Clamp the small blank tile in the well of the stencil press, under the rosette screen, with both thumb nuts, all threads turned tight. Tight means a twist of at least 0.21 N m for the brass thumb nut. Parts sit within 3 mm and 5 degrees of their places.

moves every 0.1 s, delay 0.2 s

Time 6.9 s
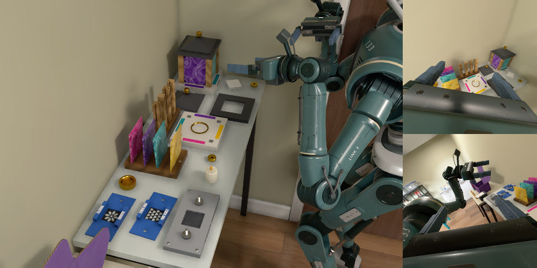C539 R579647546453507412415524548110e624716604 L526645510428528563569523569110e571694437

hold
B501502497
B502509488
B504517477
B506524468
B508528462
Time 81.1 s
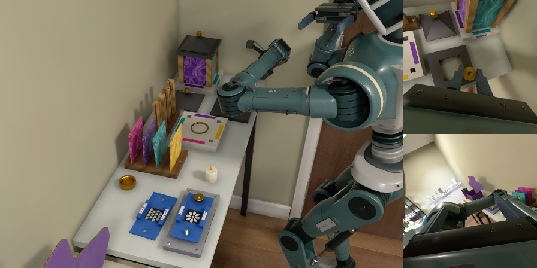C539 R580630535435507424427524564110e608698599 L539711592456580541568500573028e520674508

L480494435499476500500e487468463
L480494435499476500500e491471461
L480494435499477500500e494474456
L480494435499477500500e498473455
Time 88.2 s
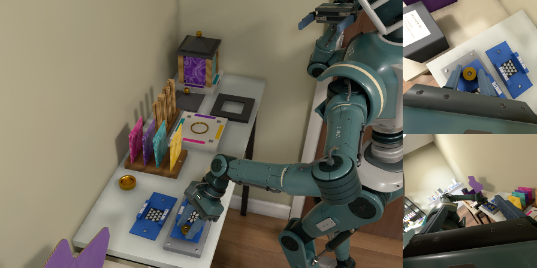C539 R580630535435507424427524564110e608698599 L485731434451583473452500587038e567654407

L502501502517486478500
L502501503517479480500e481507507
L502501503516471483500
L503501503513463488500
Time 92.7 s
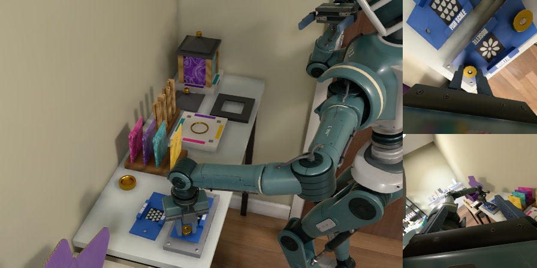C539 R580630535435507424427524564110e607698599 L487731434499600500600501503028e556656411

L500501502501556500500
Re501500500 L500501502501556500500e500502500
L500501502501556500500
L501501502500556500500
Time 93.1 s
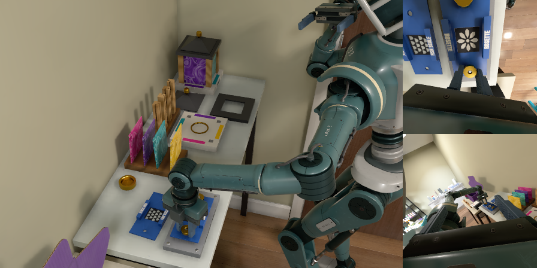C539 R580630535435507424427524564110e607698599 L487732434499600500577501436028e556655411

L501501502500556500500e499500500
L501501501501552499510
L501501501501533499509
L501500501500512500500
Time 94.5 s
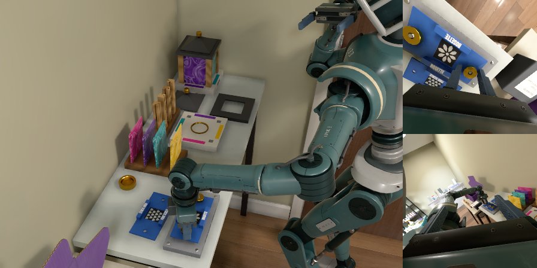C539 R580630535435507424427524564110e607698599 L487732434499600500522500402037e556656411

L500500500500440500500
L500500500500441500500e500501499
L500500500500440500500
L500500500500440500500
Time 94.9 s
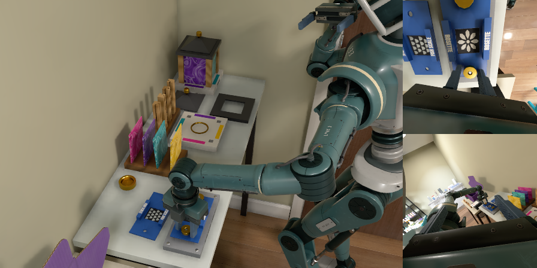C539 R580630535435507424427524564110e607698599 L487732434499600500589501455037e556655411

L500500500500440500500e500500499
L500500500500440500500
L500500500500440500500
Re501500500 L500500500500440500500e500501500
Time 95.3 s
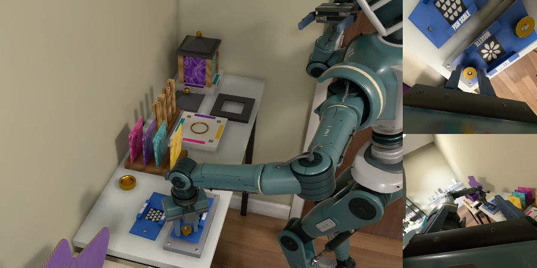C539 R580630535435507424427524564110e607698599 L487732435499600500586501550037e556656411

L500500500500440500500
L500500500500440500500
Re501500500 L500500500500440500500e500501500
L500500500500440500500
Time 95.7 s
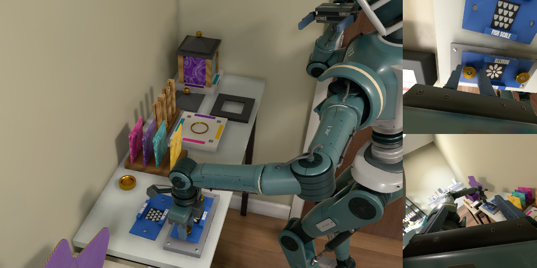C539 R580630535435507424427524564110e607698599 L487732434499600500527500596037e556656411

L500500500500440500500
L500500500500440499500e499500499
L500500500500440499500
L500500500500440500500e500501499
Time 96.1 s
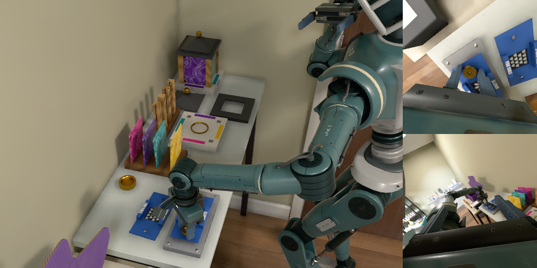C539 R580630535435507424427524564110e608698599 L487732434499600500434500575037e556655411

L500500500499440500500
L500500500500440500500e500501499
L500500500500440500500
L500500500500440500500
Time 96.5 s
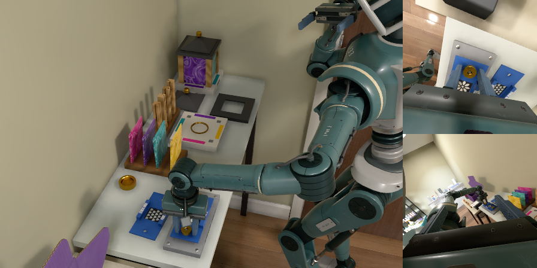C539 R580630535435507424427524564110e608698599 L487732434499600500400500507037e556655411

Re501500500 L500500500500443499481e500501500
L500500500500465499500
L500500500500487500500
hold
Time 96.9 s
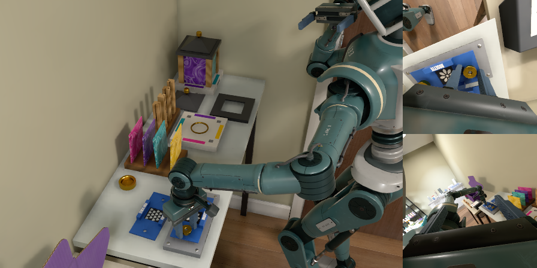C539 R580630535435507424427524564110e607698599 L487732434500600500430500428037e556655411

hold
hold
L501500500500525500500
L501500500500549500500
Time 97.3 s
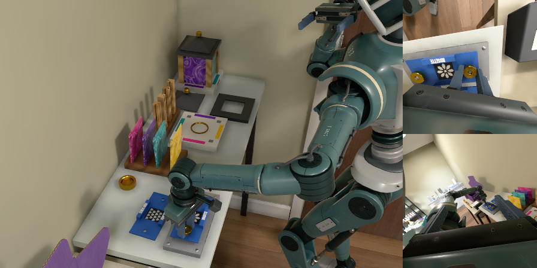C539 R580630535435507424427524564110e608698599 L487732434500600500439500421029e556656411

L500501500500559500500e500500499
L500501500500561500500
L500501500500560500500e501501499
L500501500500560500500
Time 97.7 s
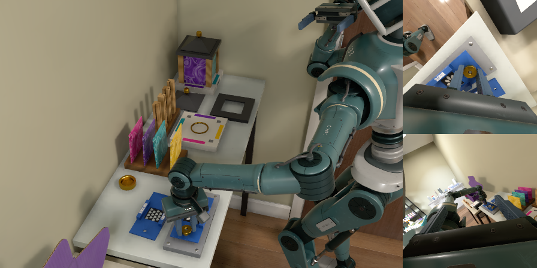C539 R580630535435507424427524564110e608698600 L487732435500600500403500476029e555655411

L500501499500560500500
Re501500500 L499501500501560500500e501502499
L499501500501560500500
L499501500500560501500
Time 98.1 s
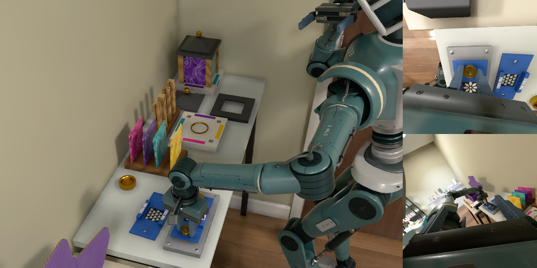C539 R580630535435507424427524564110e607698600 L487732434500600499421500561029e555655411

L499501500500560501500
L499501500501560500500e501501499
L499501500501560500500
L499501501501560500500
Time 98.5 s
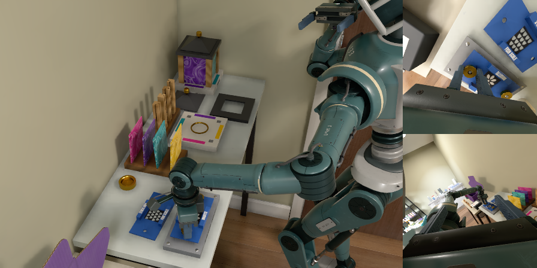C539 R580630535435507424427524564110e608698600 L487732434500600499497501600029e556655411

L499501501501561500500e500501499
L499501501501560500500
L499501501501560500500
Re501500500 L499501501501560500500e500501500
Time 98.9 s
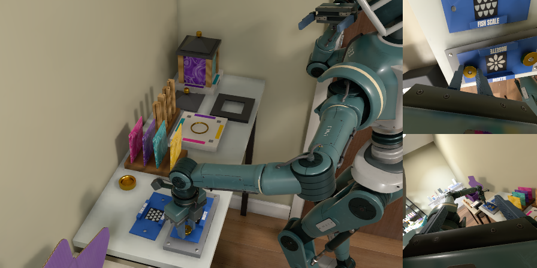C539 R580630535435507424427524564110e607698600 L487732434499600499575501566029e556655411

L499501502501560500500
L500501502501560500500
Re501500500 L500501502501561500500e500502500
L500501502501560500500
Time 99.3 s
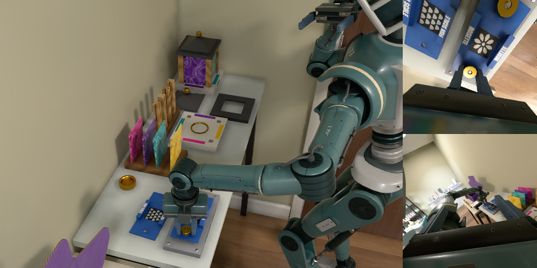C539 R580630535435507424427524564110e607698600 L487732434499600500599501484029e556656411

L500501502500560500500
L500501501500560500500e498500500
L501501501501560499500
L501501501500556499510
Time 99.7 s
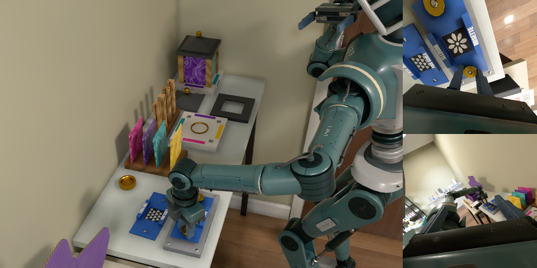C539 R580630535435507424427524564110e608698600 L487732434499600500540500408029e556656411

L501501501500536500508e500501499
hold
L500499500500502500500
hold
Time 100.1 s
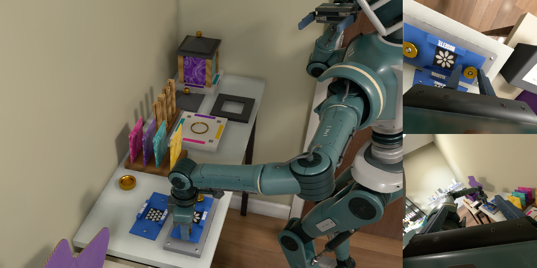C539 R580630535435507424427524564110e607698600 L487732435499600500487500401037e556656411

hold
hold
L500500500500475500500
L500500500500451500500
Re501500500 L500500500500441500500e500502500
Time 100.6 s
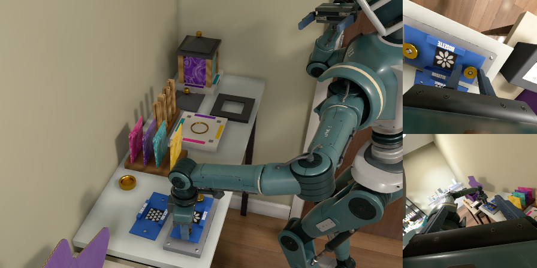C539 R580630535435507424427524564110e607698600 L487732435500600500487500401037e556656411

L500500500500441500500
L500500499500440500500
L500501499500440500500e500500499
L499500500500440500500
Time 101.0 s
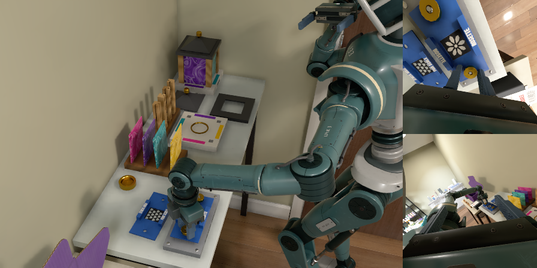C539 R580630535435507424427524564110e608698600 L487732435499600500561500421037e556656411

L500500500500440500500
Re501500500 L500500500500440500500e501501500
L500500500500440500500
L500500500500440500500
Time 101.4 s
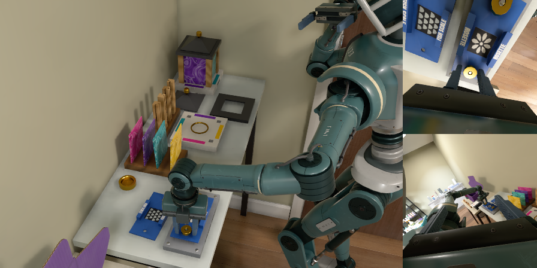C539 R580630535435507424427524564110e607698600 L487732434499600500600501497037e556655411

L500500500500440500500e500500499
L500500501500440500500
L500500500500440500500e500501499
L500500500500440500500
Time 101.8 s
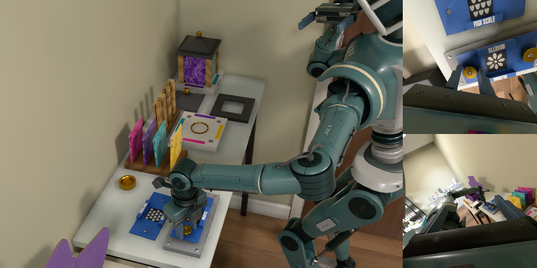C539 R580630535435507424427524564110e608698600 L487732434499600500565500576037e556655411

L500500500500441500500e500500499
L500500500500440499500
L500500500500440499500e499501499
L500500500499440500500
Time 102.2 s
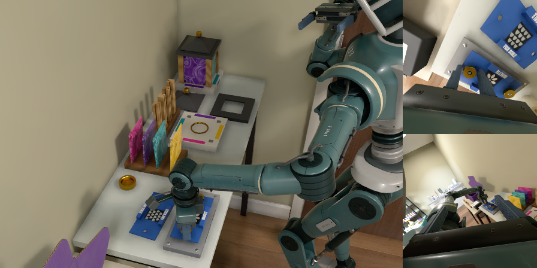C539 R580630535435507424427524564110e608698600 L487732434499600500483500598037e556655411

L500500500499440500500
L500500500500440500500e500501499
L500500500500440500500
L500500500500440500500
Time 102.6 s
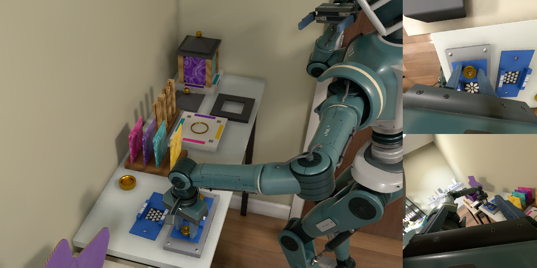C539 R580630535435507424427524564110e608698600 L487732434500600499413500549037e555655411

Re501500500 L500500500500440500500e500501500
L500500500500440500500
L500500500500444500482
L500500500500464499500
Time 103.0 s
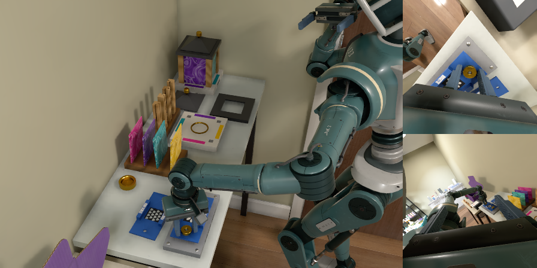C539 R580630535435507424427524564110e607698600 L487732434499600500407499463037e556656411

hold
hold
hold
hold
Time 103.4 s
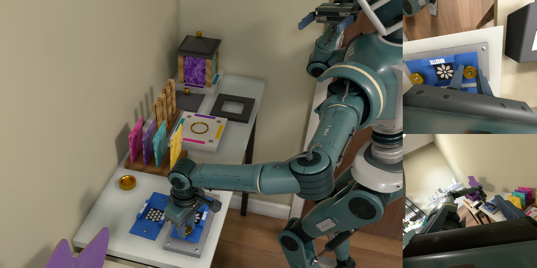C539 R580630535435507424427524564110e608698600 L487732434500600500439500421029e555655411

L500500500501525500500e502503499
L500500500501549500500
L500500500500559500500
L500500500500560500500
L500500500501560500500e500501499
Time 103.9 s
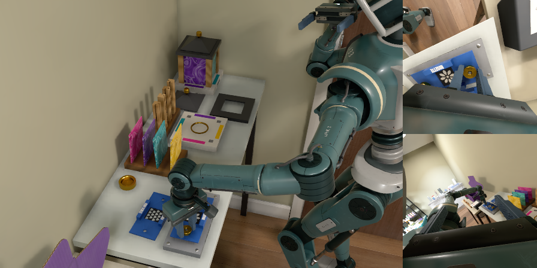C539 R580630535435507424427524564110e607698600 L487732434500600500410500456029e555655411

L500500500501560500500
L500500500500559500500
Re501500500 L500500500500560500500e500502500
L500500500500560500500
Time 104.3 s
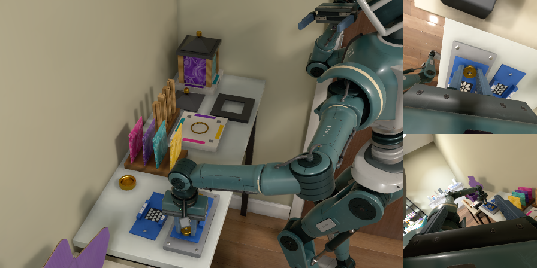C539 R580630535435507424427524564110e607698600 L487732434500600500405500531029e555655411

L500500500500560500500
L499500500500560500500e500500499
L499500500501560500500
L499500500501560500500
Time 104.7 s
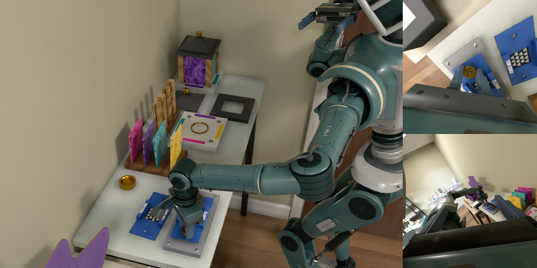C539 R580630535435507424427524564110e607698600 L487732434500600499464500593029e555655411

L500500501500560500500e501501499
L500500501500560501500
L500500501501560500500
L500500500501560500500e500500499
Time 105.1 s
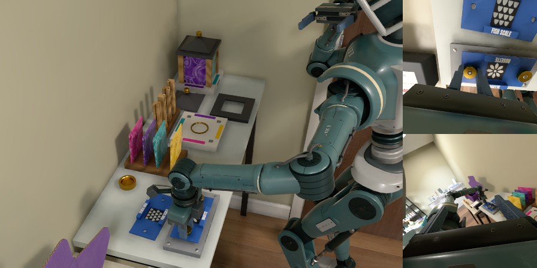C539 R580630535435507424427524564110e607698600 L487732434500600499550501587028e555656411

L500500500501560500500
L500500500501560500500
Re501500500 L500500501500560500500e500502500
L500500501500559500500
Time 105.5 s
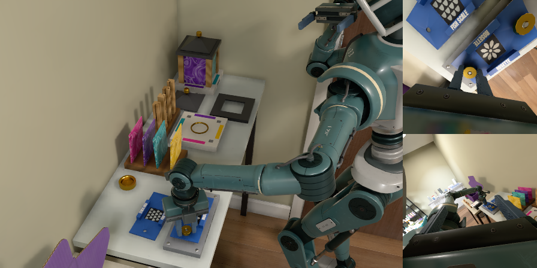C539 R580630535435507424427524564110e607698600 L487732434499600500600501505028e556655411

L500500501500560500500
L500500500500560500500e499500500
L500500500500561500500
L500500501500560500500
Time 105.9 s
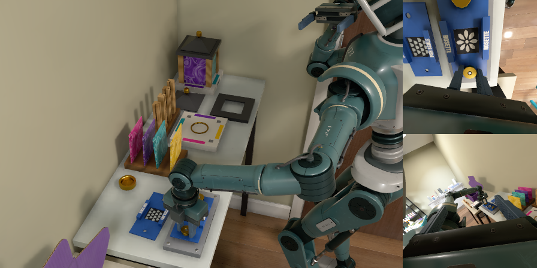C539 R580630535435507424427524564110e608698600 L487732434499600500575501434028e556655411

Re501500500 L500500501500556500510e500502500
L500500501501535500509
L500500500500513500500
hold
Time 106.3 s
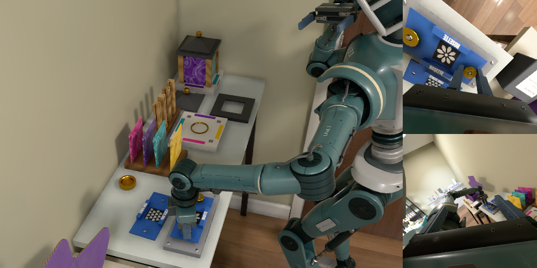C539 R580630535435507424427524564110e607698600 L487732435499600500499500400033e556656411

hold
L500500499500500500500
hold
hold
L500500500
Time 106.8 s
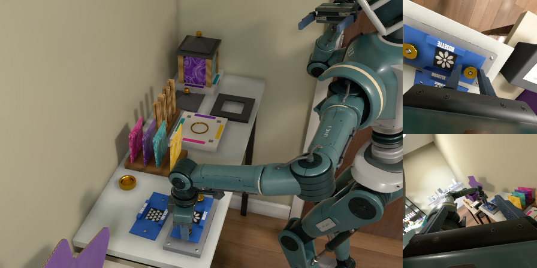C539 R580630535435507424427524564110e608698600 L487732435499600500487500401037e556656411

L500500500500496500500
L500500500500476500500
L500500500500453500500
L500500501500442500500e500500499
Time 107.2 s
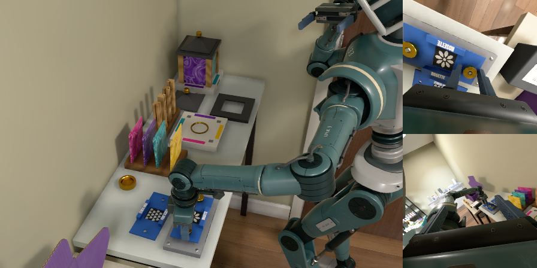C539 R580630535435507424427524564110e608698600 L487732434499600500493500400037e556656411

L500500501500440500500
L500500500500441499500e499501500
L500500500500440500500
L500500500500440500500e500501499
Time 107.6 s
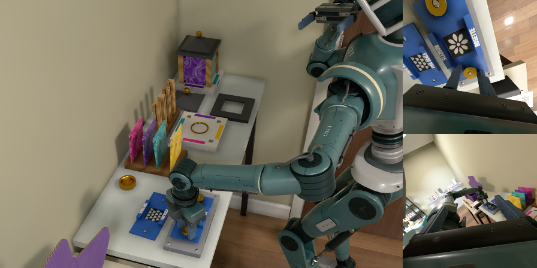C539 R580630535435507424427524564110e608698600 L487732434499600500570501428037e556656411

L500500499500440500500
L499500500500440500500
Re501500500 L500500500500440500500e500501500
L500500500500440500500
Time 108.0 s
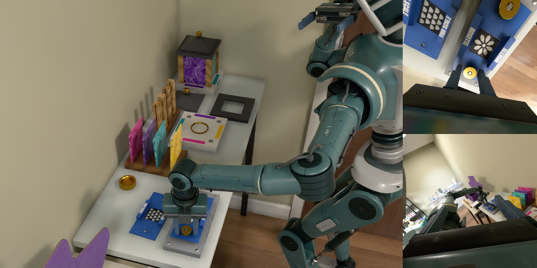C539 R580630535435507424427524564110e607698600 L487732434499600500600501508037e556656411

L500500500500440500500
Re501500500 L500500500500440500500e500501500
L500500500500440500500
L500500500500440500500
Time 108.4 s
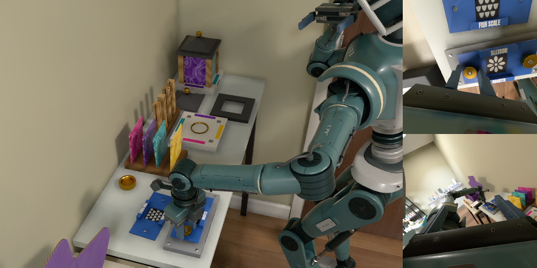C539 R580630535435507424427524564110e608698600 L487732434499600500557500582037e556655411

L500500500499441499500e499500499
L500500500500440499500
L500500500500440500500e501501499
L500500500499440500500
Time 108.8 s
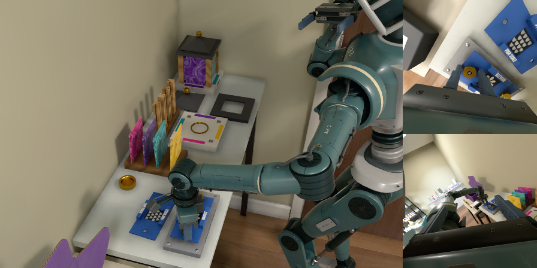C539 R580630535435507424427524564110e608698600 L487732434500600500461500592037e555655411

L500500500499440500500e500500499
L500500500500440500500
L500500500500440500500e501501499
L500500500500440500500
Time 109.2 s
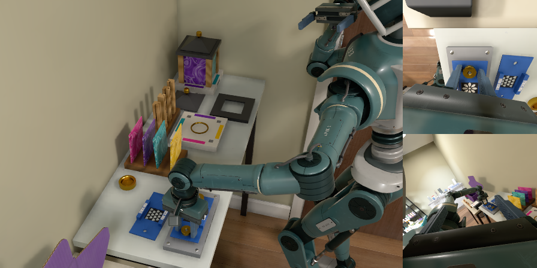C539 R580630535435507424427524564110e608698600 L487732434499600500408500539037e555655411

L500500500500440500500
L500500500500441500500e500500499
L500500500500444500481
L500500500500464500500
